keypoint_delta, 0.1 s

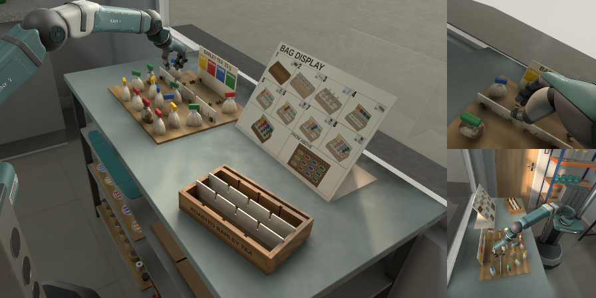R -164 547 1307, -18 95 25, 83 1 55, 17, tips 15 31 125, 21 63 126, 4 63 125. Base. Camera 642, 3 57 82, 100 -5 0

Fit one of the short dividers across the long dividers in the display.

R500500501497500496504500501t500500500i500500500m500501500 B500500500
